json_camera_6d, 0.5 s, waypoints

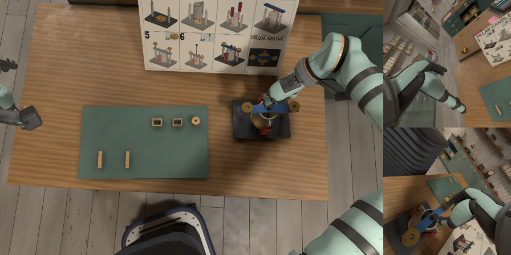R 208 -64 821, 1 24 97, -95 30 -7, 14, tips 13 21 104, 13 58 105, 5 36 62. L -270 -52 504, 0 22 98, 33 92 -21, 81, tips 13 10 103, 18 -89 104, 3 -90 105. Base. Camera 1829, 0 -22 -98
{"right": {"position": [0.208, -0.064, 0.821], "rotation": [0.310, 0.922, -0.231, -0.951, 0.303, -0.070], "gripper": 0.014, "thumb": [0.013, 0.021, 0.104], "index": [0.013, 0.058, 0.105], "middle": [0.005, 0.036, 0.062]}, "left": {"position": [-0.270, -0.052, 0.504], "rotation": [0.946, -0.318, 0.070, 0.326, 0.922, -0.210], "gripper": 0.081, "thumb": [0.013, 0.010, 0.103], "index": [0.018, -0.089, 0.104], "middle": [0.003, -0.090, 0.105]}, "base": [0.000, 0.000, 0.000]}

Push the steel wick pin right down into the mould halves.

{"right": {"position": [0.207, -0.072, 0.787], "rotation": [0.312, 0.921, -0.234, -0.950, 0.303, -0.073], "gripper": 0.014, "thumb": [0.013, 0.021, 0.104], "index": [0.013, 0.058, 0.105], "middle": [0.005, 0.036, 0.062]}, "left": {"position": [-0.271, -0.052, 0.504], "rotation": [0.946, -0.318, 0.070, 0.326, 0.922, -0.210], "gripper": 0.081, "thumb": [0.013, 0.010, 0.103], "index": [0.018, -0.089, 0.104], "middle": [0.003, -0.090, 0.105]}, "base": [0.000, 0.000, 0.000]}
